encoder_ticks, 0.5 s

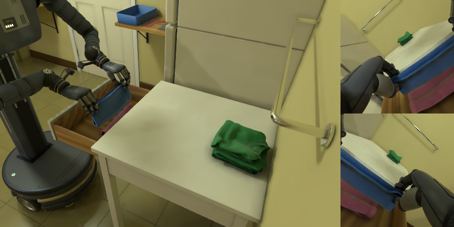R joints 45 33 -92 117 -25 -84 94, 493 -64 827, 52 1 -85, 85 2 52, 5, tips 16 39 123, 21 58 125, 4 59 125, -12 54 122, -27 56 109. L joints 10 41 -47 120 -22 -50 64, 509 139 826, 51 -9 -86, -84 14 -52, 4, tips 16 -39 123, 20 -59 125, 4 -58 125, -12 -53 122, -27 -56 109. Torso joints 685. Base. Camera 1050 -684 1422, -27 74 -61, 93 36 4
2566,2426,997,3382,1769,1089,3115,5,16,39,123,21,58,125,4,59,125,-12,54,122,-27,56,109,2166,2510,1519,3412,1802,1477,2775,4,16,-39,123,20,-59,125,4,-58,125,-12,-53,122,-27,-56,109,685,0,0,2048

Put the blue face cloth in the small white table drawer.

2537,2390,975,3351,1758,1077,3134,0,17,50,119,21,50,122,4,56,123,-12,54,122,-27,56,109,2116,2537,1528,3401,1785,1511,2802,0,16,-49,119,20,-50,122,4,-56,123,-12,-53,122,-27,-56,109,685,0,0,2048
